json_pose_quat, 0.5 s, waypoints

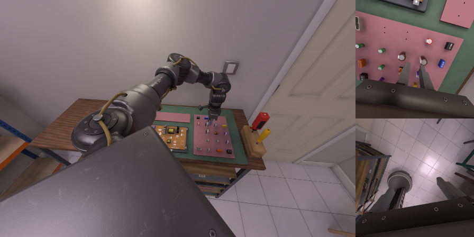R 451 -444 386, 0 0 -100, 0 -100 0, 110. L 582 371 90, 0 0 -100, 67 74 0, 23. Base. Head 54 47. Camera 97 65 685, 40 56 -73, 81 -59 0
{"right": {"position": [0.451, -0.444, 0.386], "rotation": [0.000, 1.000, 0.000, 0.000], "gripper": 0.110}, "left": {"position": [0.582, 0.371, 0.090], "rotation": [0.001, -0.359, -0.933, 0.002], "gripper": 0.023}, "base": [0.000, 0.000, 0.000], "head": [0.942, 0.812]}

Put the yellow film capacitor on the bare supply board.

{"right": {"position": [0.451, -0.444, 0.385]}, "left": {"position": [0.680, 0.318, 0.070], "rotation": [0.000, -0.356, -0.934, -0.001]}, "head": [0.939, 0.813]}
